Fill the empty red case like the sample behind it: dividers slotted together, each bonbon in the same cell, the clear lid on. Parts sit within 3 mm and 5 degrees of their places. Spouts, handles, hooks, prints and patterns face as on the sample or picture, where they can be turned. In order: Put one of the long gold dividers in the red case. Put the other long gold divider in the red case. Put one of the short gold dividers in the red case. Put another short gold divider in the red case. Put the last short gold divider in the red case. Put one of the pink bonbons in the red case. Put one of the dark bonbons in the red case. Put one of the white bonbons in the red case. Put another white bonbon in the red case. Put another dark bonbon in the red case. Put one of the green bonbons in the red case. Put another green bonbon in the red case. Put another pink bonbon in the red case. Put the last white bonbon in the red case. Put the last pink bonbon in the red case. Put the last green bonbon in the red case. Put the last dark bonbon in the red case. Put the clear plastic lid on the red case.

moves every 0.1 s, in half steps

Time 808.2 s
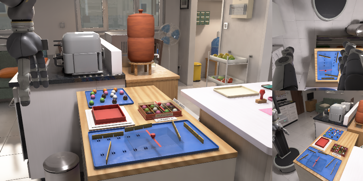C517 R420552439500600500480500598152t500408676i530590678m500590678r470590678e344425464

hold
Ri500503499r500503499
Ri500513494r500513494
Ri500520490r500520490
Ri500528482r500528482
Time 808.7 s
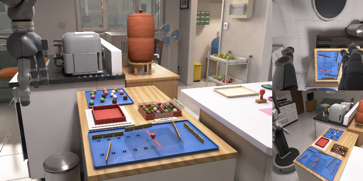C517 R420552439500600500480500598152t500408676i530605672m500590678r470605672e344425464

Ri500522485r500522485
Ri500515489r500515489
Ri500508494r500508494
hold
Rt500501500m500499500
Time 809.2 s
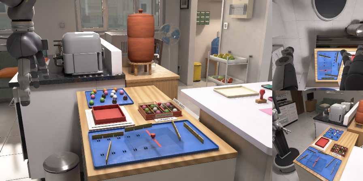C517 R420552439500600500480500598152t500407676i530624657m500590678r470624657e344425464

Rt500509500m500491500
R500502500t500512500m500488500
Rt500511500m500489500
Rt500509499m500490499
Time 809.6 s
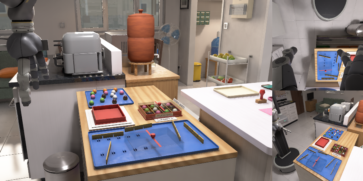C517 R420552439500600500480500598135t500419676i530625657m500577679r470625657e344425464

Rt500508499m500489499
Rt500507500m500489500
Rt500507500m500488500
Rt500507500m500488500
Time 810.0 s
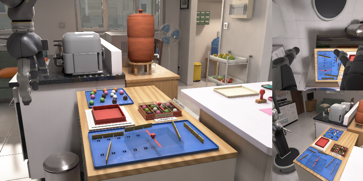C517 R420552439500600500480500598113t500427676i530625657m500564678r470625657e344425464

Rt500508500m500488500
Rt500508500m500488500
Rt500508500m500488500
Rt500509500m500488500
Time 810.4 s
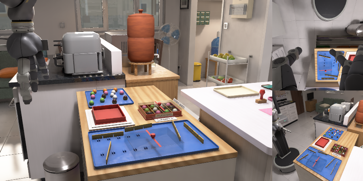C517 R420552439500600500480500598093t500435676i530625657m500551678r470625657e344425464

Rt500509500m500488500
Rt500510500m500488500
Rt500510500m500488500
Rt500510500m500488500
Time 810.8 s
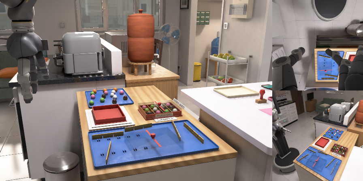C517 R420552439500600500480500598066t500446676i530625657m500535678r470625657e344425464

Rt500511500m500488500
Rt500511500m500488500
Rt500512500m500488500
Rt500512500m500493500
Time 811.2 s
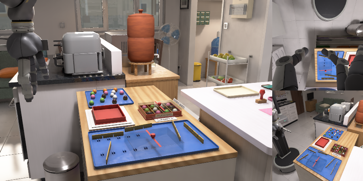C517 R420552439500600500480500598040t500458676i530625657m500521678r470625657e344425464

Rt500513500m500495500
Rt500513500m500496500
Rt500513499
Rt500514500
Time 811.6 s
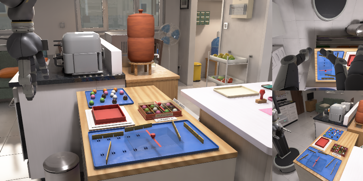C517 R420552439500600500480500598021t500472676i530625657m500517678r470625657e344425464

Rt500504499i500499501m500494498r500499501
Rt500511496i500496503m500482493r500496503
Rt500502500i500499500m500499500r500499500
Rt500509498i500498502m500492497r500498502
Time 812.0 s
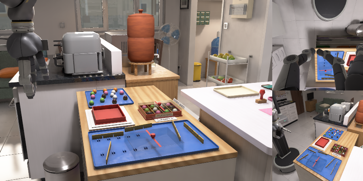C517 R420552439500600500480500598004t500481675i530622659m500508675r470622659e344425464

Rt500500502i500503498m500510504r500503498
Rt500501501
Ri500501499r500501499
Rm500504501
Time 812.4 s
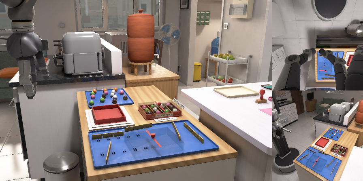C517 R420552439500600500480500598010t500482676i530624658m500515678r470624658e344425464

hold
R500498500i500502498r500502498
Re496506500
Re491512500
Ri500503497r500503497e487518500
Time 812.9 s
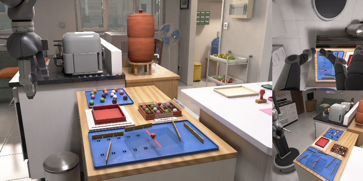C517 R420552439500600500480500598011t500482676i530623659m500516678r470623659e343426464

Re484522501
Re481526502
R500498500e481528502
Re482530500
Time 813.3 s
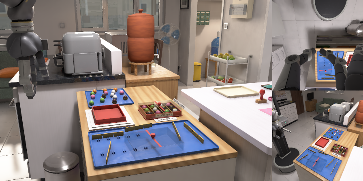C517 R420552439500600500480500598011t500482676i530622659m500516678r470622659e339432464

Re482532500
Re482534500
Re482534500
R500500500e484532501
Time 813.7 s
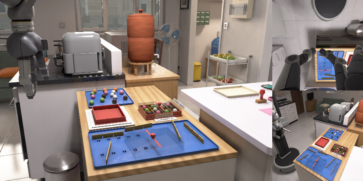C517 R420552440500600500480500598011t500482676i530622659m500516678r470622659e335439464

Re487528500
R500502500e491524500
Re494518499
hold
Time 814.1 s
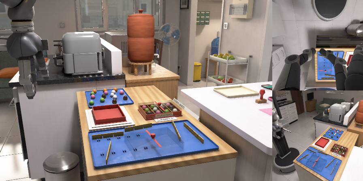C517 R420552440500600500480500598011t500482676i530622659m500516678r470622659e333444464

hold
hold
hold
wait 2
B500500503
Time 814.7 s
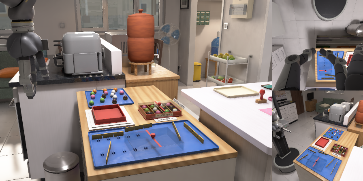C517 R420552440500600500480500598011t500482676i530622659m500516678r470622659e333444464

B500500511
B500500524
B500500536
B500500547
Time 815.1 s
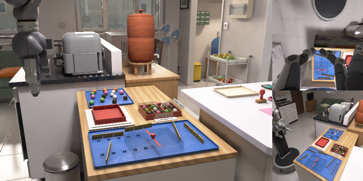C517 R422552448500600500474500597011t500482676i530622659m500516678r470622659e333444467

R501500503 B500500556
B500500564
R499500502 B500500570
R499500502 B500500574
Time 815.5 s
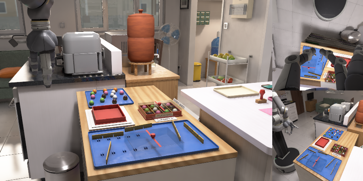C517 R422552473500600500456500590011t500482676i530622659m500516678r470622659e331444475

B500500576
B500500576
B500500574
B500500569
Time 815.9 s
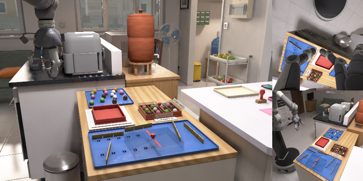C517 R416552504500600500437500577011t500482676i530622659m500516678r470622659e327444484

B500500563
B500500555
B500500545
R499500497 B500500534
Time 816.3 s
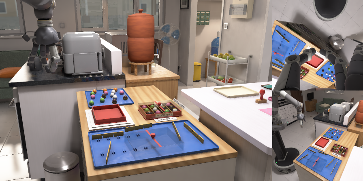C517 R407552524500600500424500565011t500482676i530622659m500516678r470622659e323444490

B500500522
R502500496 B500500510
B504500499
B513500491
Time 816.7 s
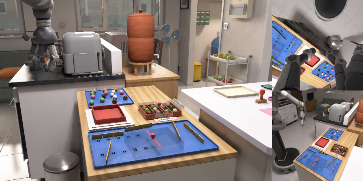C517 R405552529500600500422500562011t500482676i530622659m500516678r470622659e322444491

B525500483
B536499476
R504502502 B545499469
B552498465
